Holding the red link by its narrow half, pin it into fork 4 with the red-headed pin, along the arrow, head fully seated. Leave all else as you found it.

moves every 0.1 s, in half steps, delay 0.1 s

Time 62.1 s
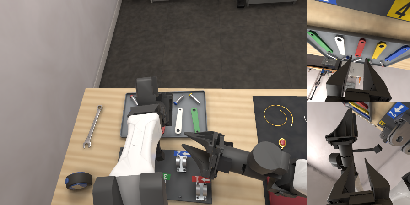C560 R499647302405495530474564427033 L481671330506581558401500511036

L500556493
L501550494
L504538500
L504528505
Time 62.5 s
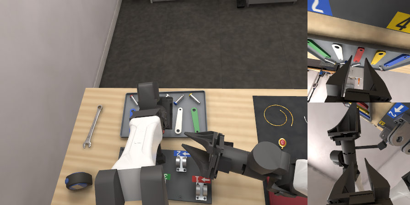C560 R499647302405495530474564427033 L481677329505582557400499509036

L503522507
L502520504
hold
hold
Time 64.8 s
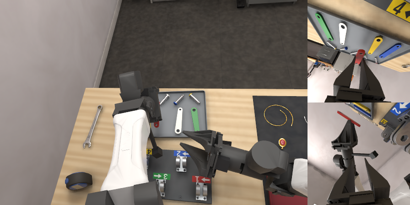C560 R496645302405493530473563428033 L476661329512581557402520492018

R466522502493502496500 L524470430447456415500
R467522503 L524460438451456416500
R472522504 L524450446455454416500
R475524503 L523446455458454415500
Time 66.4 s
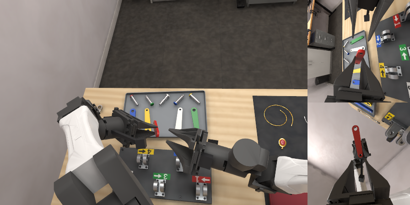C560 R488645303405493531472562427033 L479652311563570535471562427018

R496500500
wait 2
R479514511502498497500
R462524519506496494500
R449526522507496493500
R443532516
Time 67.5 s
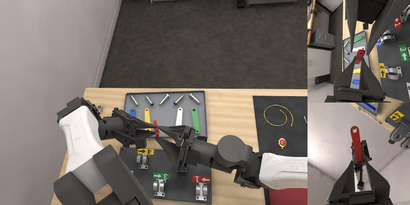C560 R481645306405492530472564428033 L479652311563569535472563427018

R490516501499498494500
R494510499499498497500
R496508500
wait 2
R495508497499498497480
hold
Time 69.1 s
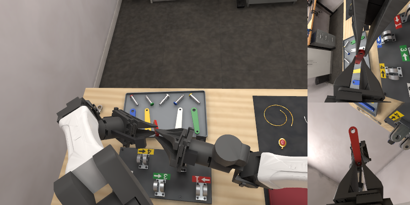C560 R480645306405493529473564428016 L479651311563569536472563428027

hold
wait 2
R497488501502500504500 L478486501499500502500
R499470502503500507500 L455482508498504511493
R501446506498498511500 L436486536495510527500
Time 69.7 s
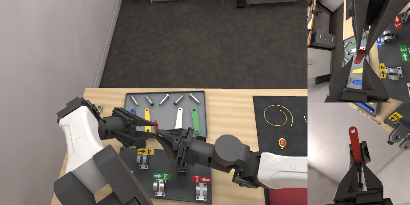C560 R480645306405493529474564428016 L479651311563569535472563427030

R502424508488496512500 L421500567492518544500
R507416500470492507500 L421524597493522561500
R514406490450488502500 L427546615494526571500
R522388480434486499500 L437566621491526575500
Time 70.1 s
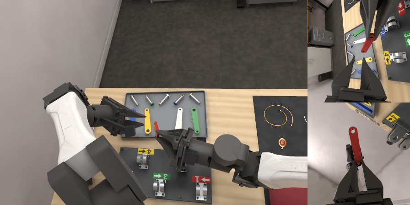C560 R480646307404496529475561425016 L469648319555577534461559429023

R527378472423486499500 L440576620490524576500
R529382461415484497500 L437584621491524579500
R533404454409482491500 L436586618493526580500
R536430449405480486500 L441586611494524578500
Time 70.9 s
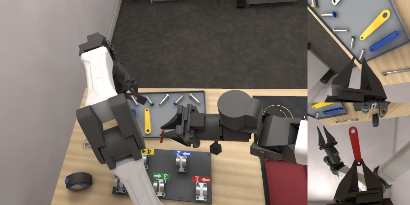C560 R486631301403521512488503401016 L458666351506597522419517443023

R511530471446490481500 L473554516492510532500
R505532480457492485500 L480546506493508526500
R504528486467494489500 L485536505495508520500
hold
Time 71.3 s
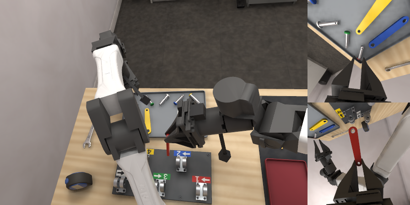C560 R489633298405531502491479403016 L455672355491598519416502446023

R499504494
R495488497492498502500 L497516501499504506500
R494478499498498503500 L499506502501502503500
R496478500500498504500 L500504500
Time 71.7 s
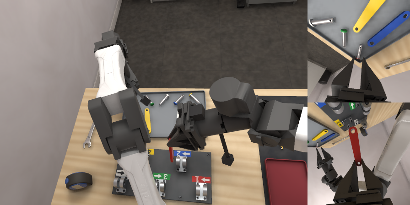C560 R490636296406534499491472405016 L454672355486597519415498447023

R496480500
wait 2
L503526499498496503500
L504548498496492502500
L504560498495490504500
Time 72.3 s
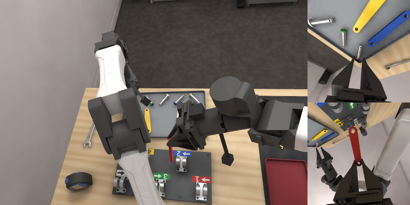C560 R490635296406534498491472405016 L454673355486597519415498447023

L504560498
L503554502
L504548505
L505544503
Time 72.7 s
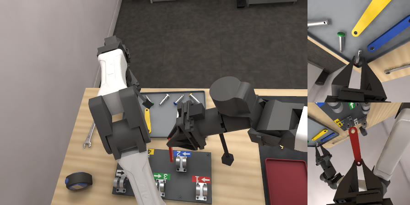C560 R490635296406534498491472405016 L454678354485597517417497445023

L505542503
L504538500497498501500
hold
hold
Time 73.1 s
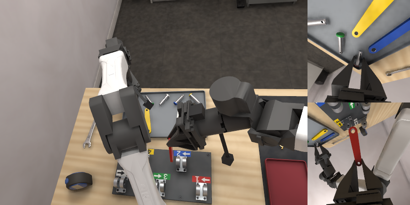C560 R490635296406534498491472405016 L454679355484597518417497444023

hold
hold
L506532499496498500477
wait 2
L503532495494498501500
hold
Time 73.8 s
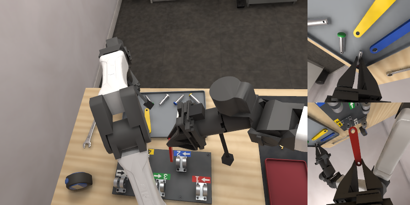C560 R490635296406534498491472405016 L454679355485597519417498444009

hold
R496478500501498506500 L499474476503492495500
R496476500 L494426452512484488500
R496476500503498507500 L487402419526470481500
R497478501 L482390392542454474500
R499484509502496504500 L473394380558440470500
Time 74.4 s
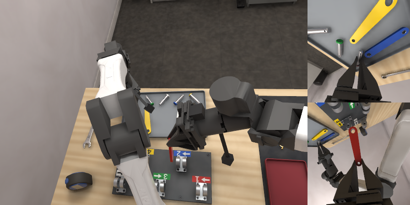C560 R490635296406534498491472405016 L454676347488598518420501440010

R502490523502496501500 L472418377565432467500
R510478548502494501500 L482454376564430464500
R511468573 L492482375562432461500
R480476570500496500500 L499498377561432458500
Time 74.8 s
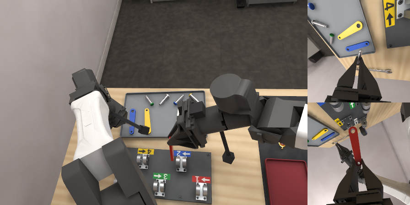C560 R490633299406534498492472404016 L449665321491592539447529420009

R446498546497498498500 L500498382562434461500
R411534499 L501496407560442467500
R391566459 L504498429555452473500
R389588432 L507500458546464479500
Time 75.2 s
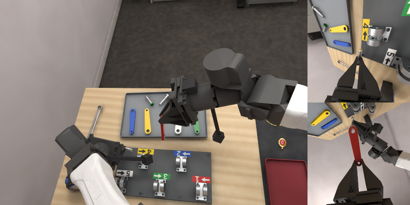C560 R482629307405530499493474404016 L449668301489583555481553417009

R396590424 L511504479537476483500
R415574436494500491500 L511504493528486489500
R434552459 L509502501
R453532481 L506500506
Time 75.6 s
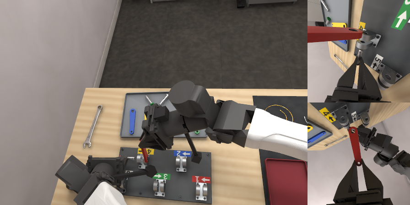C560 R468642295407535494496471404016 L451670296488577563493562422009

R465522492
R474528500
R479540503 L499492506
R485542505
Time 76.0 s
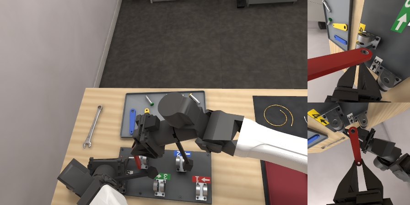C560 R465643294406534495495472404016 L451671297488575565493564424009

R488532504497504501500
R492506502500502504500 L500494504504500500500
R493484503502500508500 L498496503
R494478501
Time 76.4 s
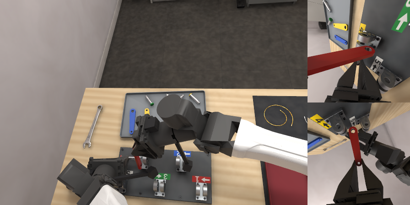C560 R464646294407536496494471404016 L451670297488575565493564424009

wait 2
R501444517505504515500
R507420530507508519500
R510416534506508520500
R509418531
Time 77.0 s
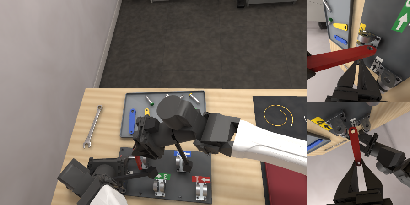C560 R464647295407536496493471404016 L451670297488575565493564424009

R505446526503504514500
R501482522502500508500
R499496521502498504500
R498500522
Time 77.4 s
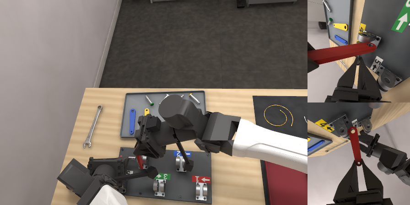C560 R465647296407536496492470405016 L451670297488575565493564424009

R496508526506498506500
R493518526
R495528520507498504500
hold
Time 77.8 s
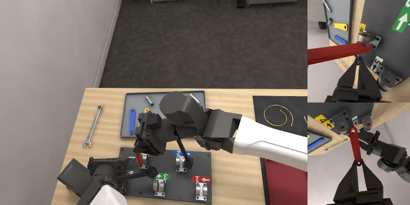C560 R466646297406535496493470405016 L451670297488575565493564424009

hold
R496530518
hold
hold
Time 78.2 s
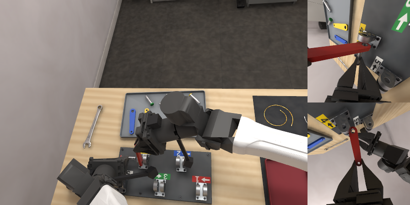C560 R465647298406534496494472404016 L451670297488575565493564424009

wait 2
R494528522503504502500 L504492505503506499500
R494532529503506502500 L509488508501510498500
R495536535 L511486509499512497500
R496540537504508500500 L513486510
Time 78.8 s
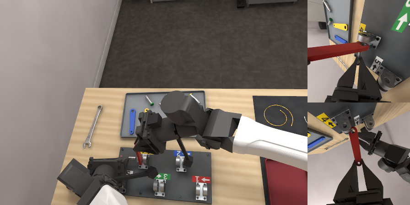C560 R465647298406533496494472404016 L451671297489575565492564424009

R497542536
R497538531 L509488508502510497500
hold
R495522520505504503500
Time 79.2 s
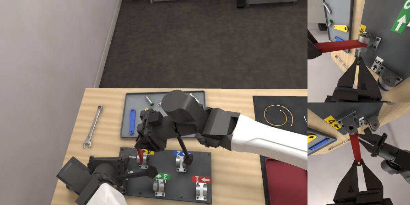C560 R466650301406534498492472404016 L452670297491576564491563423009

R494504513504502505500 L503490507503504499500
R495490509504500505500 L499490506
R494484506 L499490506502502501500
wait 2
R493480503500502507500 L499496497500496500500
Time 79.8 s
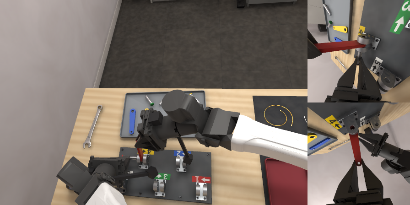C560 R466649301406534498492472404016 L452670297492577564491563423009

R494476501497502508500 L502500489496492500500
R494476499496502510500 L503502488496490500500
L501502487
R494478501
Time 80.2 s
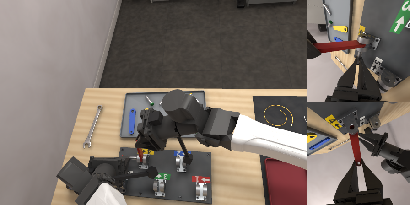C560 R465649301406534498491472405016 L452670297490576564492563423009

R494474501 L506508490
R493464503 L506506494498496496500
R494462501 L504502498498498499500
R496462502502500508500 L503500499
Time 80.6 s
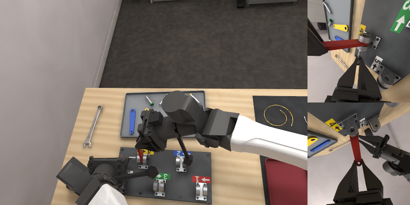C560 R465650301406534498491470405016 L452669297489576564492563423009

hold
L501500498500498500500
hold
hold
R492454502503500511500
R489448503503500514500
R489446503502500515500
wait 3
R489450503503500514500
R492454502504500512500
hold
hold
L513502498500500496500
L523504498499502494500
L526508495
L529510492496500495500
L538514488495500490500
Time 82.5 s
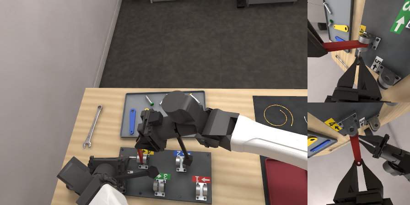C560 R465650301406534498491470405016 L453669297489576564491563423009

L547514484494502487500
L560516483494504480500
L576520479494506472500
L590522476490508466500
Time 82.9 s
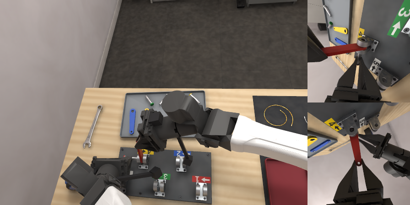C560 R465650301406534498491470405016 L455669296490577564491563423009

L592522472492510464500
L604522468490512459500
R493456503 L608522466490512456500
L611522465488514455500
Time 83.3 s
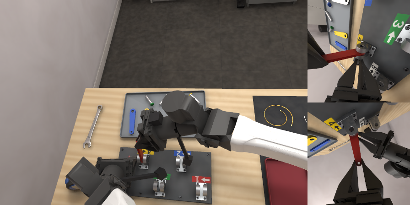C560 R465650301406534498491470405016 L459670295492577564493563423009

hold
hold
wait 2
L554510484494510475500
L511500497500502496514
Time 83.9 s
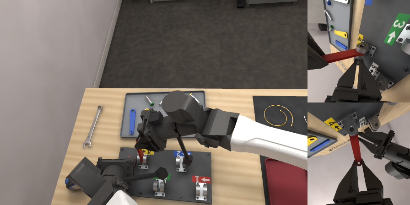C560 R465650301406534498491470405016 L459670295491577564493563423009

L500498500500500500500
hold
L503496502
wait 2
L502496504503504499500
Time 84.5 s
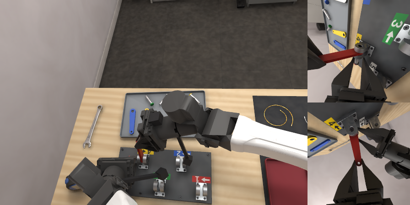C560 R465650301406534498491470405016 L458670295489577563493562422023

L479490511505504503500
L453484518509504505500
L440482522509502508500
L430478522
L435478521510500518500
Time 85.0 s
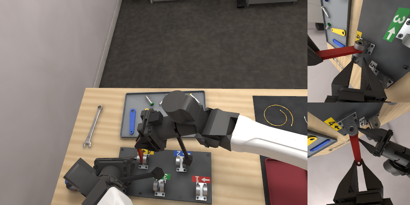C560 R465650301406533498491470405016 L455671295492577563495563422023

L437484515506498520500
L455486512504500517500
L470490507502500513477
L479492503501500510500
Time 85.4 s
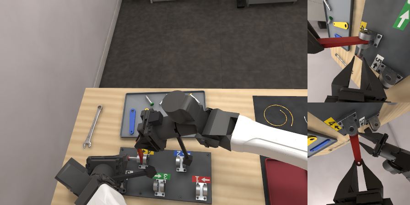C560 R465650301406533498491470405016 L450670297487576564493564423023

L487496502500498507500
L490496501500498504500
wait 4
L504500500
L517506499501496503500
L532508494498496499500
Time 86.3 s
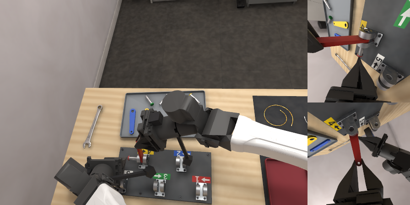C560 R465650301406533498491470405016 L449670297487576564492564423000

L548514487495496492500
L568520481493500481500
L593526475490506470500
L616532468487510459500
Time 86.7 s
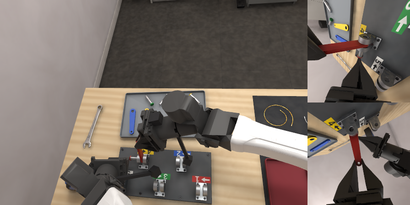C560 R465650301406534498491470405016 L454669297485575565491564424000

L628534464487514452500
L614532464486512454500
hold
hold
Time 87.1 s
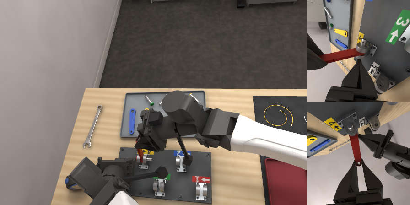C560 R465650301406534498491470405016 L458670296487576564493564423000

L599526469
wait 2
L540494489489516465500
L489466507487520468500
L478444517478532456500
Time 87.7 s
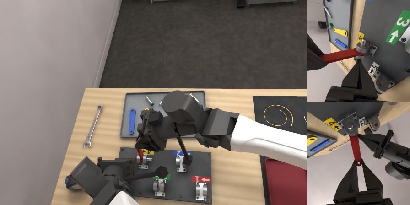C560 R465650301406534498491470405016 L458670296491578562495562421000

L480428525473542445500
L497428528470550439500
L526440519464552429500
L553462505456552419500
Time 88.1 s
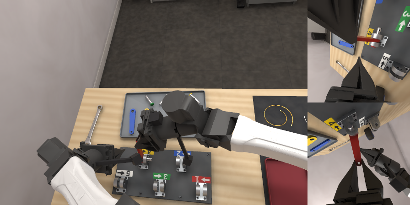C560 R465650301406534498491470405016 L450661302513584553494554416000

L574476499455550416500
L585486496458544423500
L586494497466536437500
L583498495480522457500
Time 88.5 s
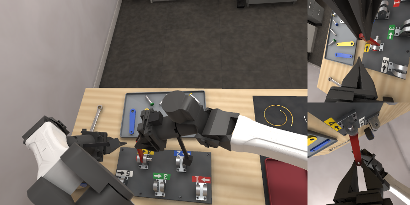C560 R465650301406534498491470405016 L455661305550581530491539408000

L573498496490510475500
L558498498
L547500496
L529498502
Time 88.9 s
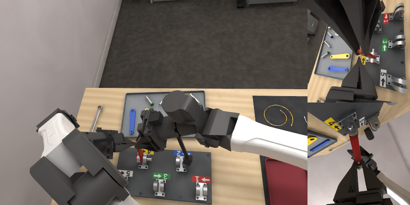C560 R465650301406534498491470405016 L466662303563575518489532406000

hold
L505492510
L501494510505498503500
L500494507503498502500
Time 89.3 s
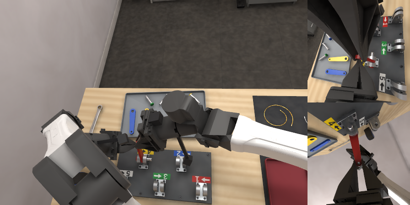C560 R465650301406534498491470405016 L467662303563575519490533406000

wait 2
R496466502503500507524 L500496504
R497474501 L498496503502500501500
R497476501502500504500
R500472500
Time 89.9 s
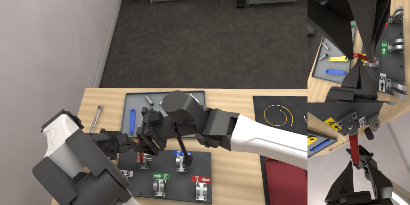C560 R465650301406534498491470405040 L466663303563575519490533406000

R512452500506498509500
R526430500510496514500 L499498506
R544420497510494514500 L496500514502498501500
R557406495 L496504526
R562394498509496515500 L497512538503496502500
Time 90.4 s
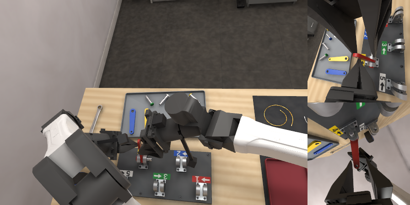C560 R469652300407536497491469405040 L467663303563575519490533406000

R564396499507496511500 L500520549
R560402497505496508500 L504532559
R554408496 L506542558
R552418492 L510552544499496497500
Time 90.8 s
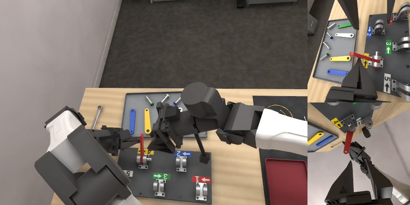C560 R477641300406534498492471405040 L467665307562576519489532406000

R553422490 L512558526497496493500
R547412492503496502500 L504558505498496496500
R542398493506496506500 L498556487497498498500
R536402494 L502548485494498499500
